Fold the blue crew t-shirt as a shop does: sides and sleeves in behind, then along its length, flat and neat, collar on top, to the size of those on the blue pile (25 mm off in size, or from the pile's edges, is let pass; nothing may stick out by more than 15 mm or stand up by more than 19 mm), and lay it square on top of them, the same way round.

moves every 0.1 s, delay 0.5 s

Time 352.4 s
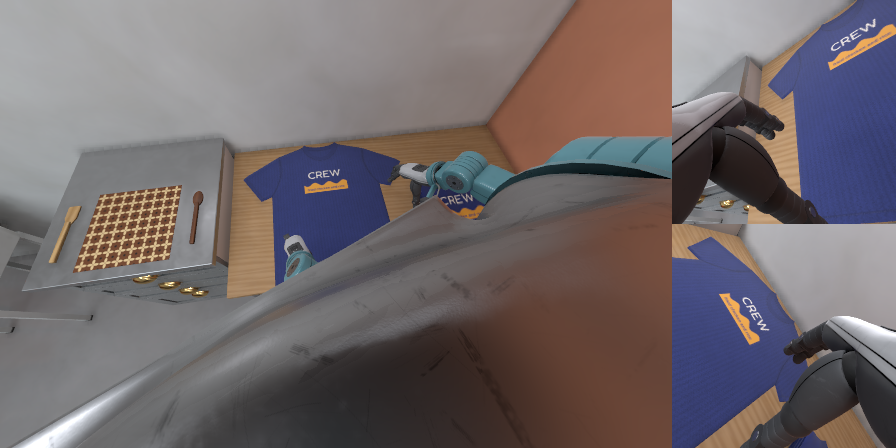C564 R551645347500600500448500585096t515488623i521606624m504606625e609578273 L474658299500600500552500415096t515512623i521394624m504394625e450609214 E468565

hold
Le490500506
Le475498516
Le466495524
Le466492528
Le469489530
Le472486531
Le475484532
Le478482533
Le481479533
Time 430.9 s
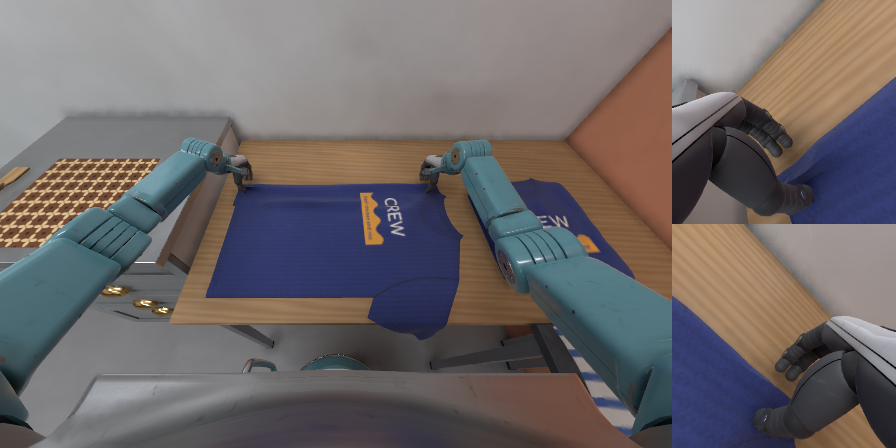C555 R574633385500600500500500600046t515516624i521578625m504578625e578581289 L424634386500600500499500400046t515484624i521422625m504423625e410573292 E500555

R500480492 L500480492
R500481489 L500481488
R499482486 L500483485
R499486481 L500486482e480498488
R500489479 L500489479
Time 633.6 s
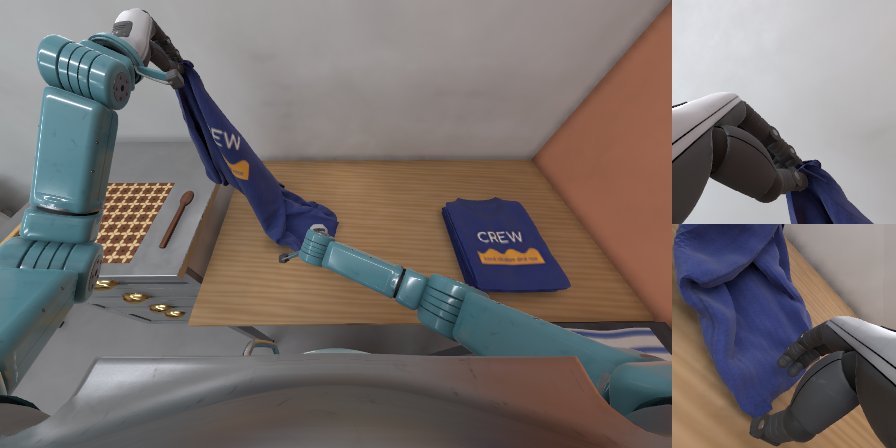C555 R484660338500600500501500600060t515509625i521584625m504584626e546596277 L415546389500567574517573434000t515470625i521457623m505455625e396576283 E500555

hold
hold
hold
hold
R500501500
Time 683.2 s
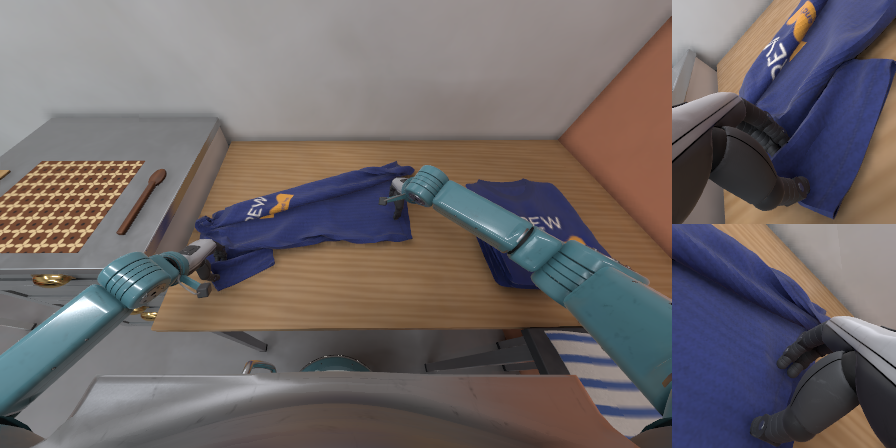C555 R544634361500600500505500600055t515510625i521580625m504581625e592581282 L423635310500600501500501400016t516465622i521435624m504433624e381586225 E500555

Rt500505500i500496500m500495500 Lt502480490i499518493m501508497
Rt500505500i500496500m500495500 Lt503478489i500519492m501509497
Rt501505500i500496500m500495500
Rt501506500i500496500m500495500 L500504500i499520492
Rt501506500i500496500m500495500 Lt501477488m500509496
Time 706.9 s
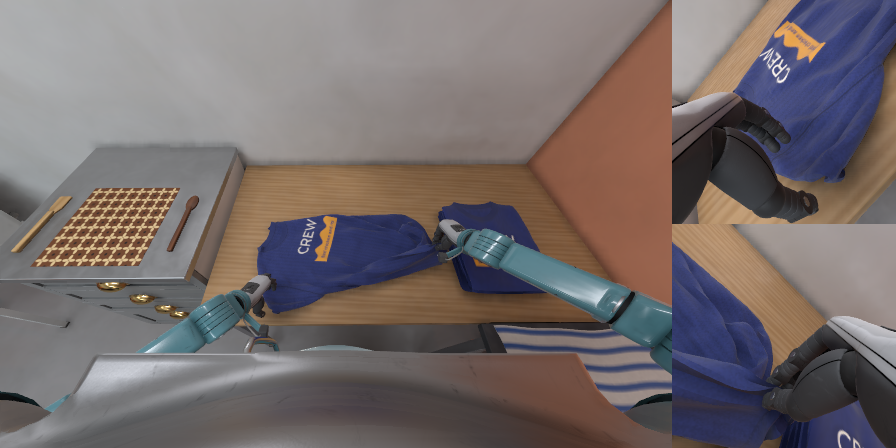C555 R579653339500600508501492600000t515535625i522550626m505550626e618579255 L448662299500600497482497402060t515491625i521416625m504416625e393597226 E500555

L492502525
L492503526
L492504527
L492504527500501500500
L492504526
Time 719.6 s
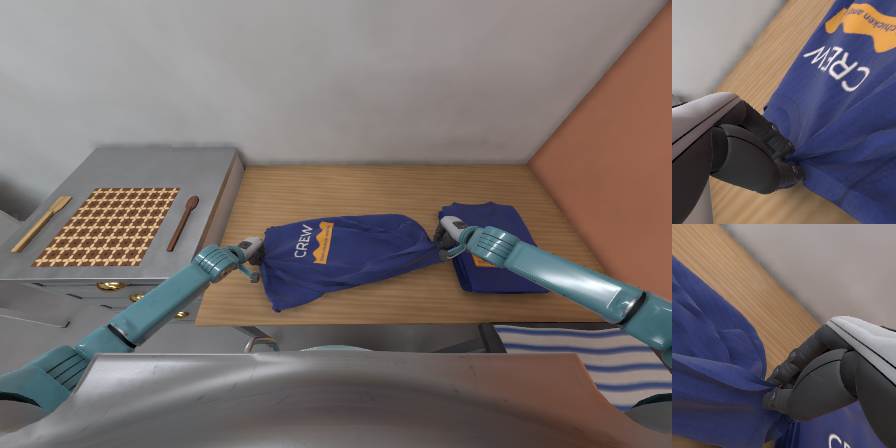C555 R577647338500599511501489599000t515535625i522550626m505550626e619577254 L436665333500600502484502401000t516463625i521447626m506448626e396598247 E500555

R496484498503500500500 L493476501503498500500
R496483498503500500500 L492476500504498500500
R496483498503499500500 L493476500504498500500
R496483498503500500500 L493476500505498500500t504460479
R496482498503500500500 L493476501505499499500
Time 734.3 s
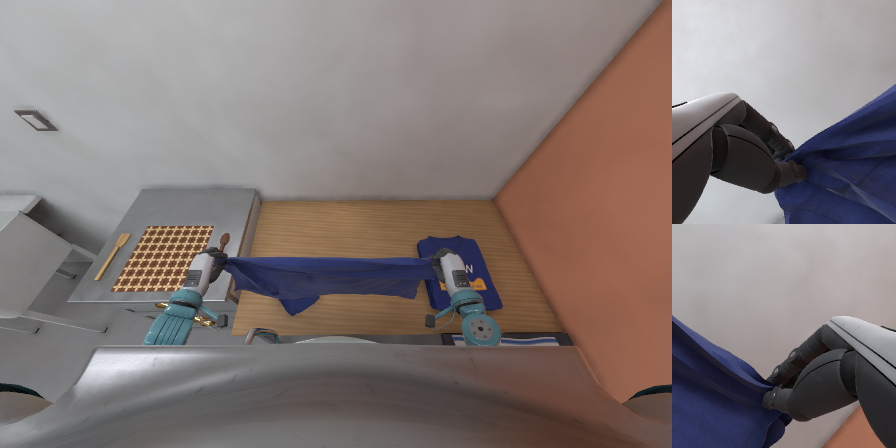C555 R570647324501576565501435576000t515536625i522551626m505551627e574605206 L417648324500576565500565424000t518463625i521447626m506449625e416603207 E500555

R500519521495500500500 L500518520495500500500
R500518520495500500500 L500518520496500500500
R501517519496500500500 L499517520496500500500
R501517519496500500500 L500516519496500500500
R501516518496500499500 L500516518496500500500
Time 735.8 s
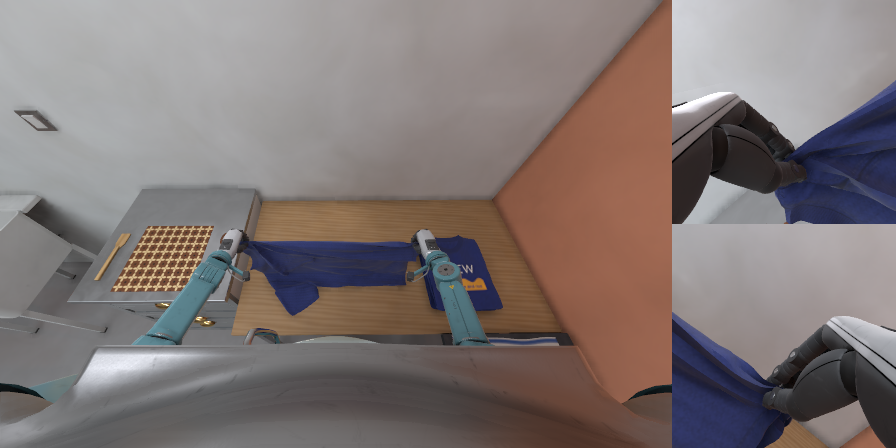C555 R570675353500589546500454589000t515536625i522551626m505551627e564611247 L417675354500589546500546411000t518463625i521447626m506449625e416607249 E500555

Re509496505
hold
hold
hold
hold
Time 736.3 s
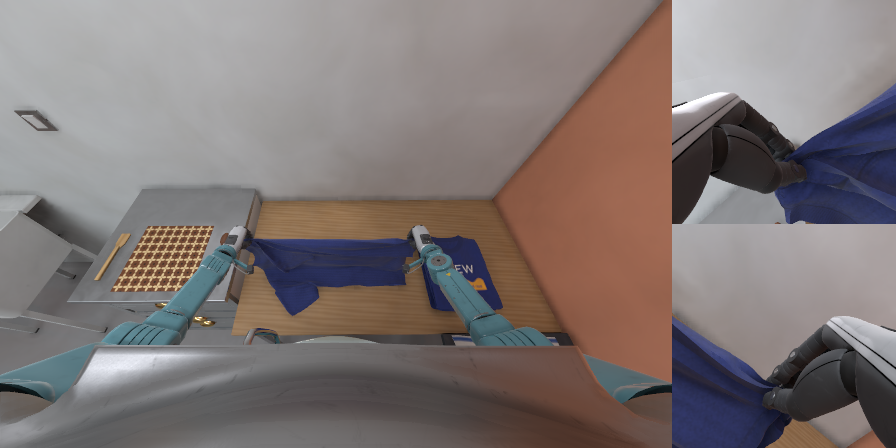C555 R570680358501590543501457590000t515536625i522551626m505551627e576606257 L417680359500590543499543410000t518463625i521447626m506449625e418605259 E500555

hold
hold
hold
hold
hold
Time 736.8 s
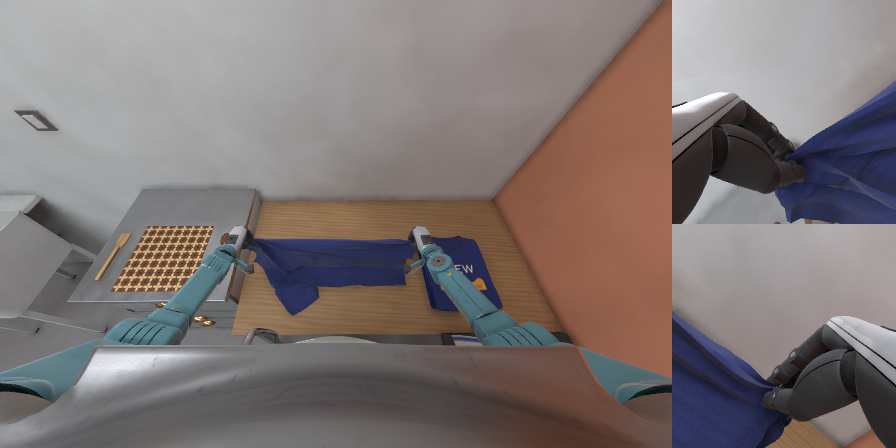C555 R570680358501590543500457590000t515536625i522551626m505551627e576606257 L417680359500590543499543410000t518463625i521447626m506449625e418605260 E500555

hold
hold
hold
hold
hold
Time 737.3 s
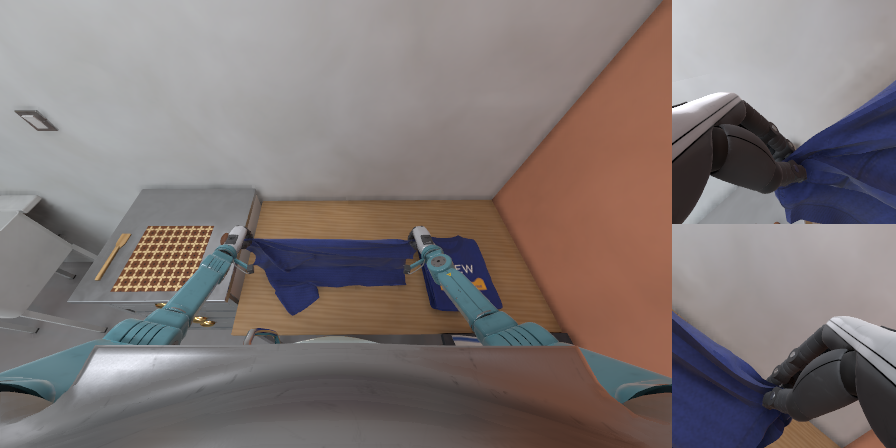C555 R570680358501590543500457590000t515536625i522551626m505551627e576606257 L417680359500590543499543410000t518463625i521447626m506449625e418605260 E500555

hold
hold
hold
hold
hold
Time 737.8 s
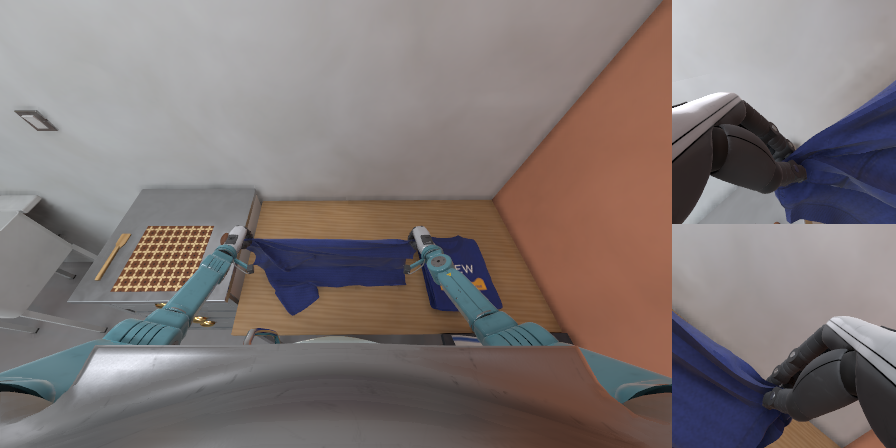C555 R570680358501590543500457590000t515536625i522551626m505551627e576606257 L417680359500590543499543410000t518463625i521447626m506449625e418605260 E500555

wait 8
Re496504497
hold
R500500500e500505497 Le497505496
R500499501e508504498 L499499500
Re513503499
Re515501500
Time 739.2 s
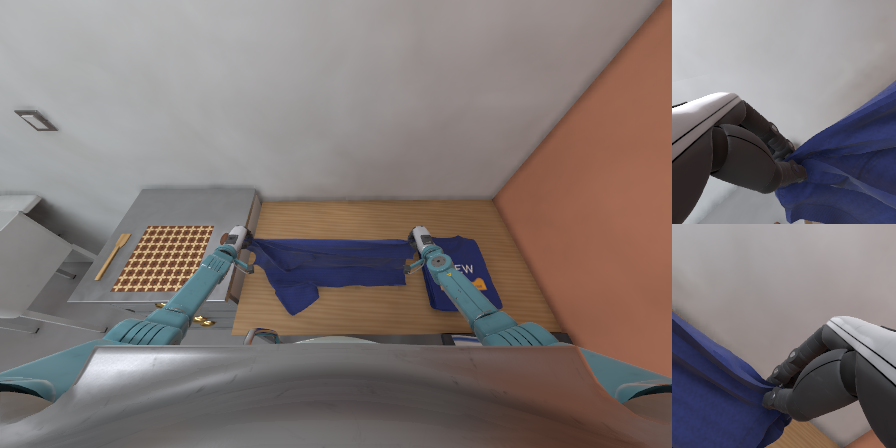C555 R570680358501590543500457590000t515536625i522551626m505551627e575607257 L417680359500590543499543410000t518463625i521447626m506449625e418605259 E500555

Re515502500 Le495507495
Re515503500 Le495507495
Re515503500 Le494508494
Re514504500 Le493508494
Re513505499 Le493509494
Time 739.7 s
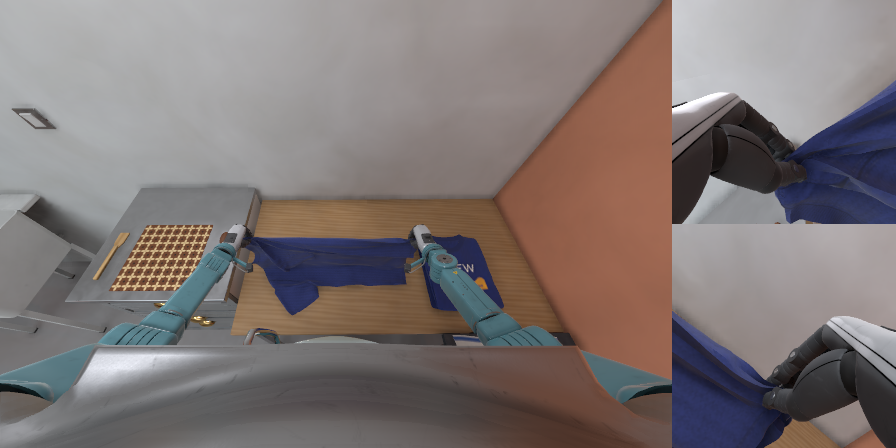C555 R570677358501590543500457590000t515536625i522551626m505550627e579606256 L417677359500590543500543410000t518463625i521447626m506449625e416605257 E500555

Re513505500 Le492509495
Re513505500 Le492509495
Re512505500 Le492509495
Re512505500 Le492509496
Re511505500 Le493508496
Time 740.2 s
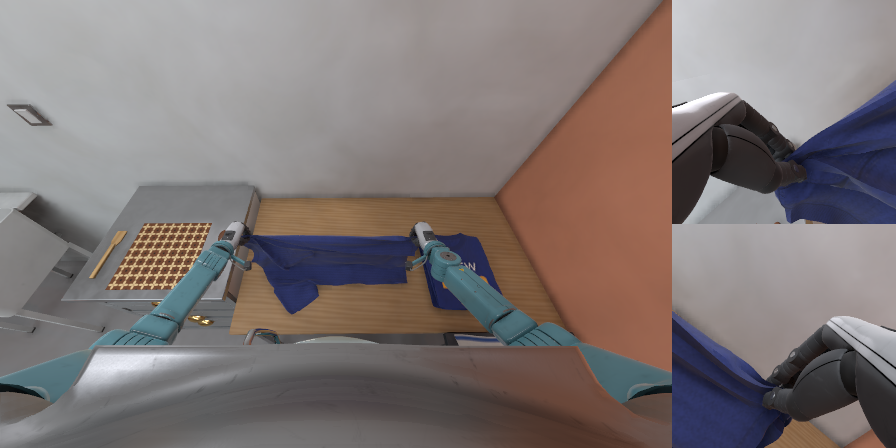C555 R570673358501590543500457590000t515536625i522551626m505550627e586604256 L417673359500590543500543410000t518463625i521447626m506449625e413605254 E500555

Re510505500 Le493508496
Re510505500 Le493508497
Re509505500 L500500500e493508497
Re509505500 Le493508497
Re508505500 Le494507498
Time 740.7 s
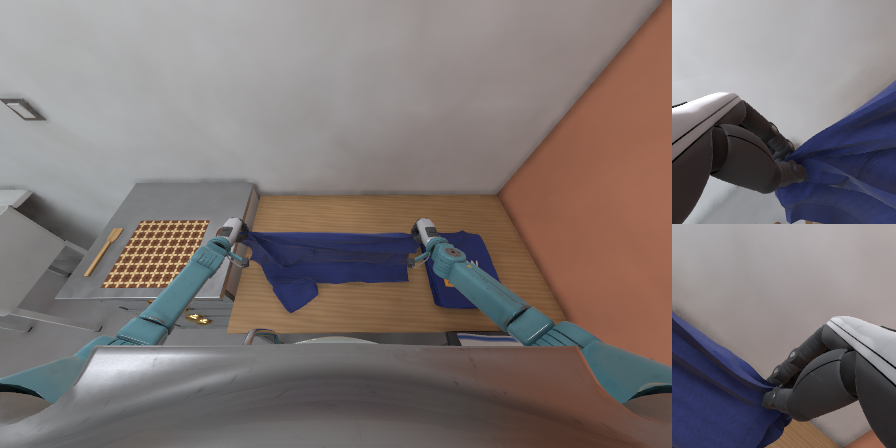C555 R570667358501590543500457590000t515536625i522551626m505550627e593601256 L417667359500590543500543410000t518463625i521447626m506449625e409605252 E500555

Re507505500 Le494507498
Re507504500 Le495506498
Re506504500 Le495506499
hold
Re504503500 L500500500e497504499
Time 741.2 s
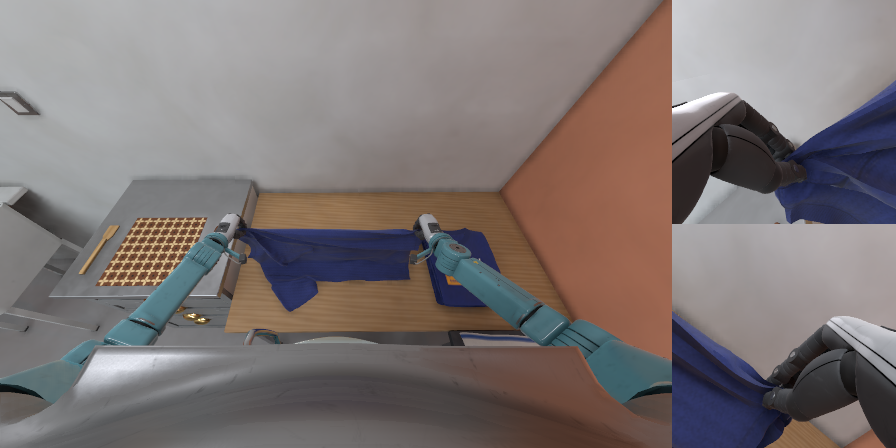C555 R570662358501590543500457590000t515536625i522551626m505550627e597598256 L417662359500590543499543410000t518463625i521447626m506449625e406603250 E500555

Le497505499
hold
hold
hold
Re502501500 Le498502500
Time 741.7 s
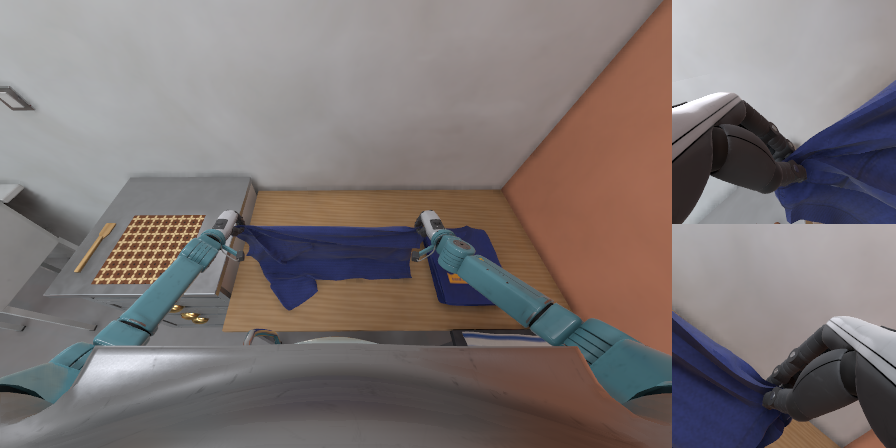C555 R570658358501590543500457590000t515536625i522551626m505550627e600597256 L417658359500590543499543410000t518463625i521447626m506449625e404602249 E500555

hold
hold
hold
hold
hold
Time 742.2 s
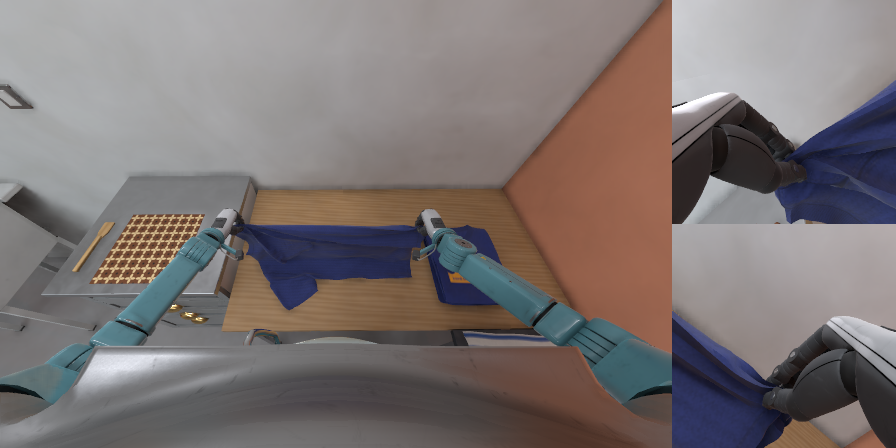C555 R570657358501590543500457590000t515536625i522551626m505550627e600596256 L417657359500590543499543410000t518463625i521447626m506449625e403602249 E500555

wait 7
Re504502500 Le497504499
hold
Re506504501 Le495506499
Re506504501 L500499500e495506499
Re507505500 Le494507499
Re506505501 Le494506499
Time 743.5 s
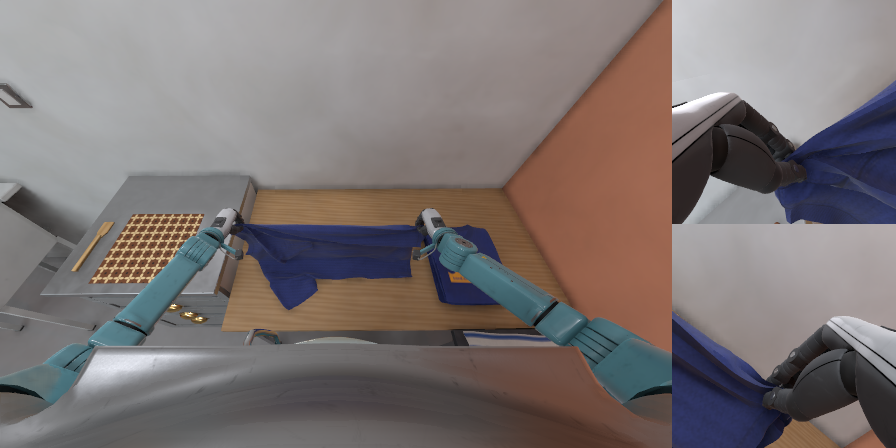C555 R570655358500590543500457590000t515536625i522551626m505550627e601595256 L417655359500590543499543410000t518463625i521447626m506449625e402601249 E500555

Re507505501 Le494508499
R501499500e508506501 Le494509499
Re508507501 L499499500e493509499
Re508508501 Le492510500
R500499500e508508502 Le492510500
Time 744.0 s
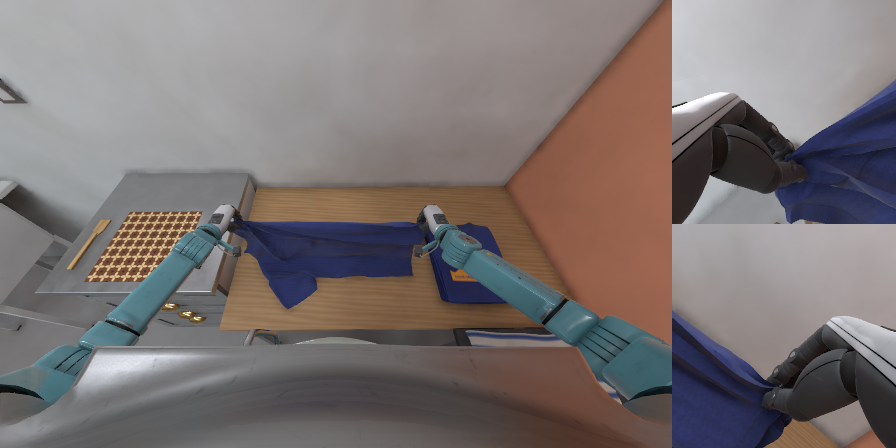C555 R570651358500590543500457590000t515536625i522551626m505550627e604593256 L417650359500590543499543410000t518463625i521447626m506449625e400600248 E500555

Re508508502 Le492511500
Re508509502 Le492512501
Re508510502 Le491513501
Re509510503 Le491513502
Re508510503 Le491513502
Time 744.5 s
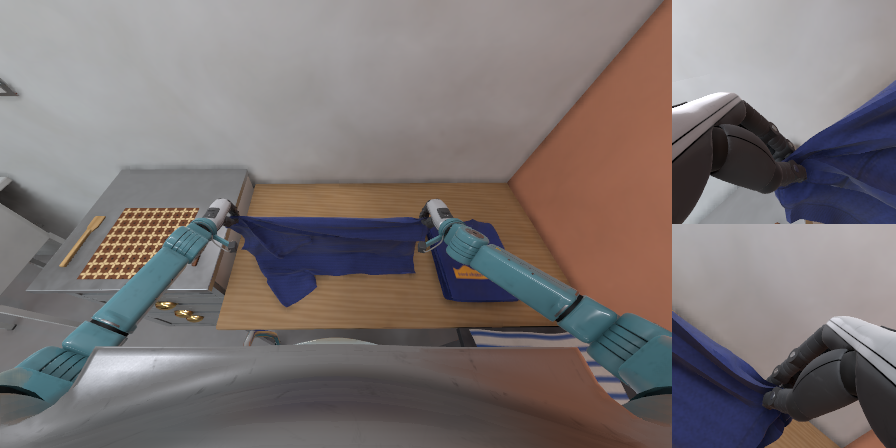C555 R570643358501590543500457590000t515536625i522551626m505550627e608589256 L417643359500590543499543410000t518463625i521447626m506449625e396598247 E500555

Re508511503 Le491513502
Re508511503 Le491514503
Re508512503 Le491514503
Re507512503 Le492514504
Re507511503 Le492513504
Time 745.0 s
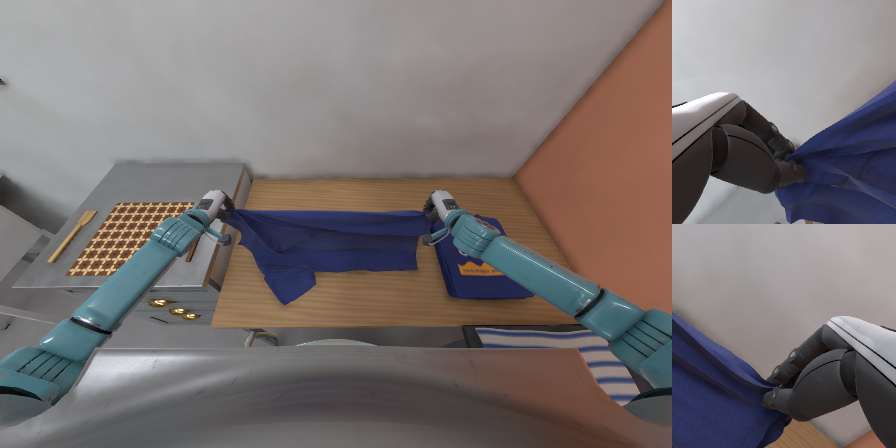C555 R570633357501590543500457590000t515536625i522551626m505550627e612585257 L417633358500590543499543410000t518463625i521447626m506449625e392594247 E500555

Re507511504 Le492513504
Re507511504 L500499500e492513505
Re506512504 Le493514505
Re506512504 Le493513505
Re505512504 Le493513505
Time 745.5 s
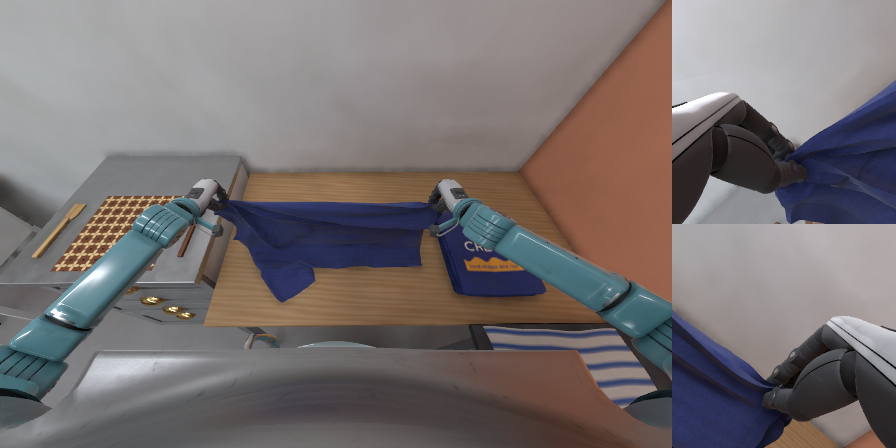C555 R570621356501590543500457590000t515536625i522551626m505550627e616580257 L417622357500590543499543410000t518463625i521447626m506449625e387591248 E500555

Re505512504 Le493512506
Re505512505 Le493512506
Re505512505 Le494513507
Re505512505 Le494513507
Re505512505 Le494513507
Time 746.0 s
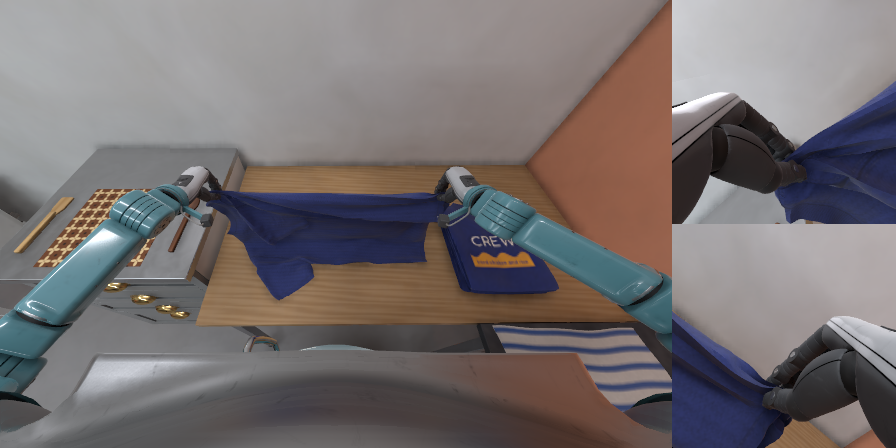C555 R570610355501590543500457590000t515536625i522551626m505550627e619574257 L417610355500590543499543410000t518463625i521447626m506449625e383586248 E500555

Re504512505 Le494512507
Re504512505 Le494512507
Re504512506 Le494512508
Re504513506 Le495513509
Re503513506 Le495513509
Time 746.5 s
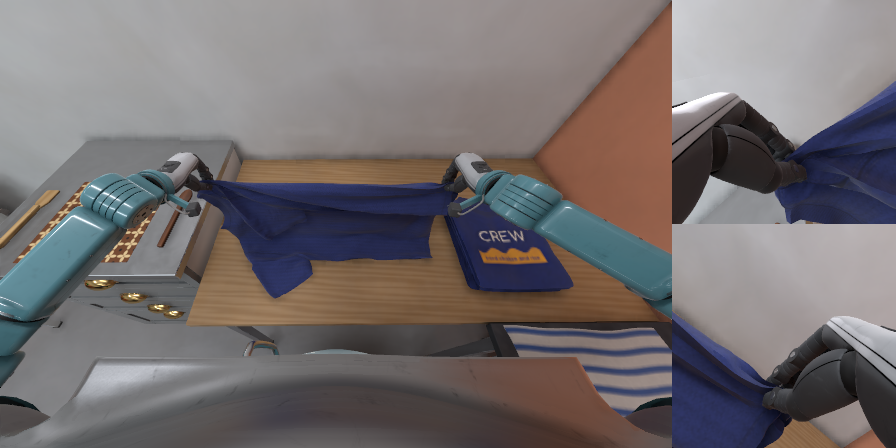C555 R570598352501590543500457590000t515536625i522551626m505550627e622569258 L417598353500590543499543410000t518463625i521447626m506449625e380582249 E500555

Re503513507 Le495512509
Re503514507 Le495512509
Re502514507 Le495512510
R500500500e502514508 Le496512510
Re502513508 L500501500e496512510
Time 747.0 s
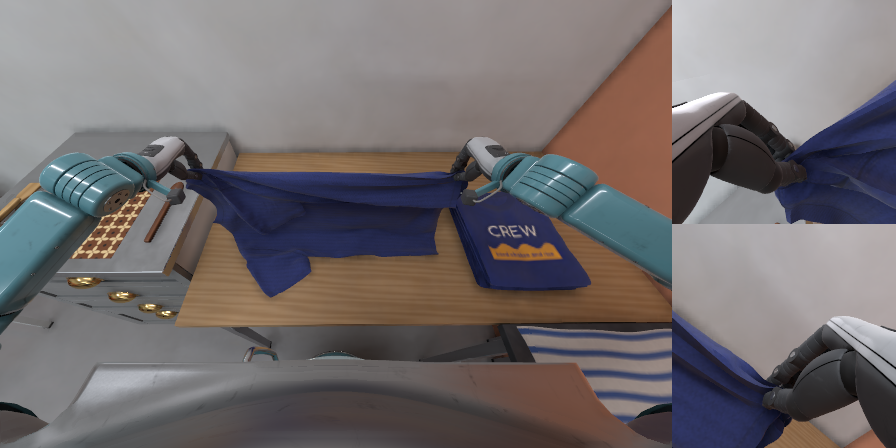C555 R570587349501590543500457590000t515536625i522551626m505550627e624565258 L417587350500590543499543410000t518463625i521447626m506449625e377577250 E500555

Re502513508 Le496512510
Re502513508 Le497511510
Re501512507 Le497510510
Re501511507 Le498509509
Re501510506 Le498508508
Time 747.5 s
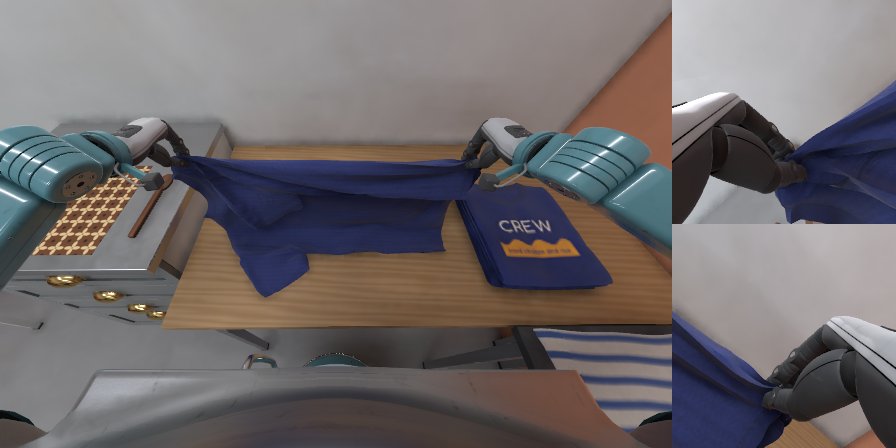C555 R570575346501590543500457590000t515536625i522551626m505550627e625560258 L417575347500590543499543410000t518463625i521447626m506449625e374572252 E500555

R500501500e500509506 Le498507507
Re500508505 Le499506507
Re500507505 Le499506506
Re500507505 Le499506506
R500501500
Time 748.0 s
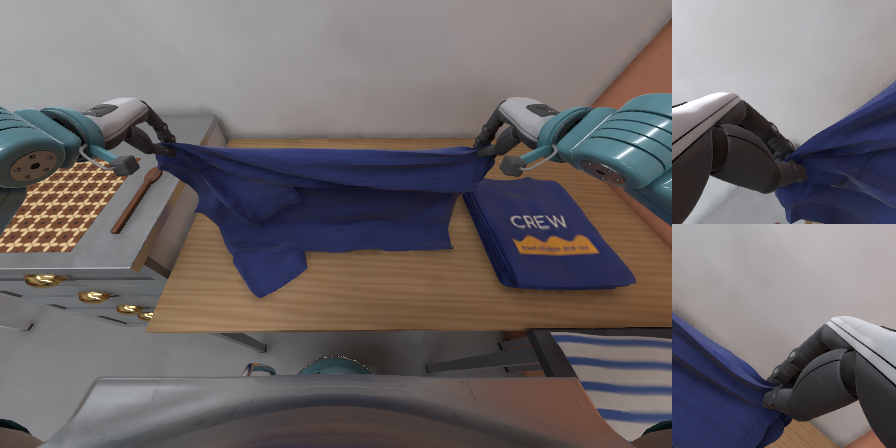C555 R570565342500590543500457590000t515536625i522551626m505550627e626557259 L417566343500590543499543410000t518463625i521447626m506449625e373567253 E500555

Re500505504 Le499504505
L500501500
Re500505503 Le500504504
R501500500
hold
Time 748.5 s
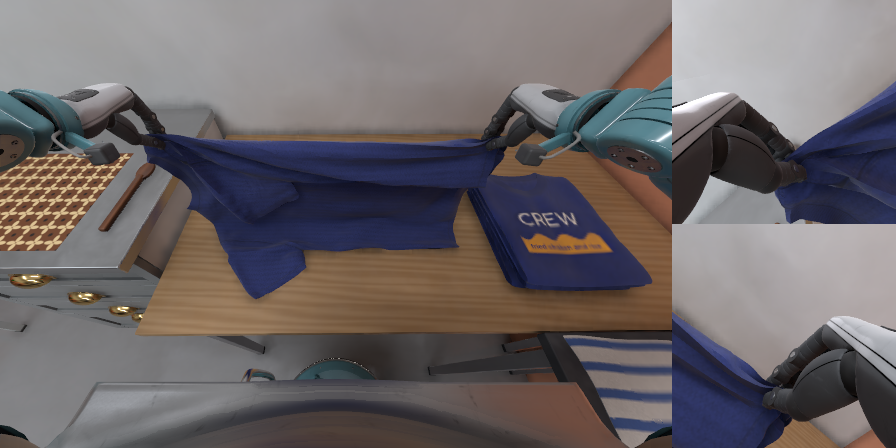C555 R570560340501590543500457590000t515536625i522551626m505550627e626555259 L417560341500590543499543410000t518463625i521447626m506449625e372565254 E500555

hold
hold
hold
hold
hold
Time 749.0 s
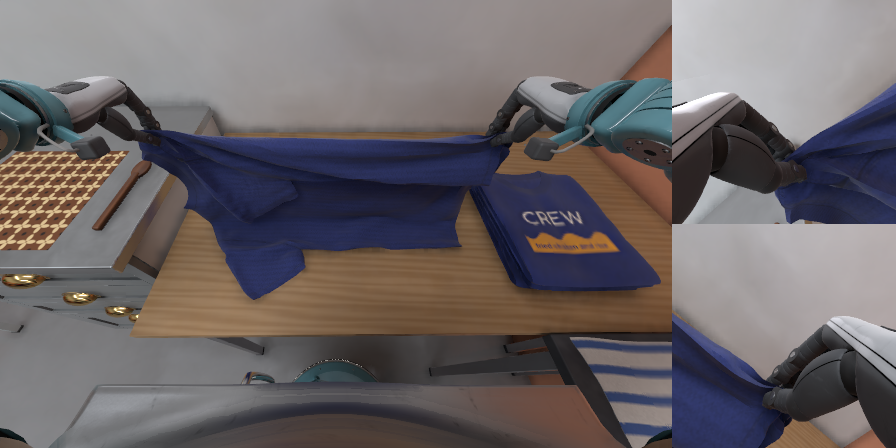C555 R570558339501590543500457590000t515536625i522551626m505550627e626554259 L417558340500590543499543410000t518463625i521447626m506449625e372564254 E500555

hold
hold
R500500500
hold
hold
hold
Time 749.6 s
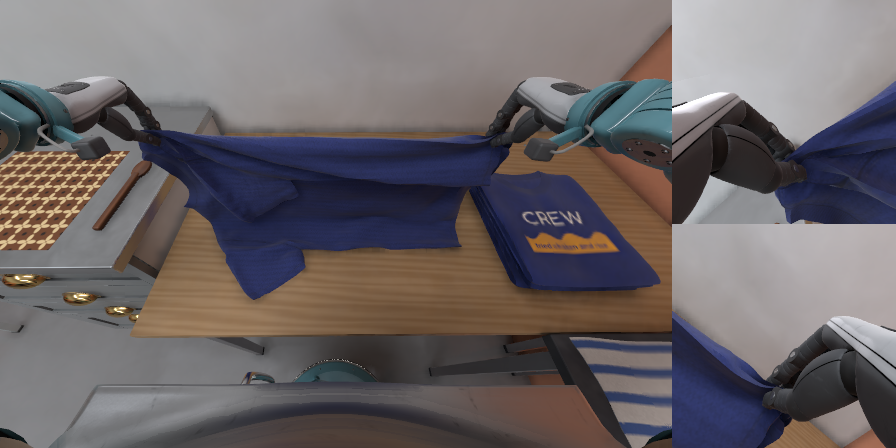C555 R570558339501590543500457590000t515536625i522551626m505550627e626554259 L417558340500590543499543410000t518463625i521447626m506449625e372564254 E500555

hold
R500504504 L499504504
R500508508 L499508508
R500510511 L500510510
R500510511 L501510511
R501511511 L500510512
R501511512 L499511512
R500512514 L500512513
R500513514 L500514514
R501514515 L500514516
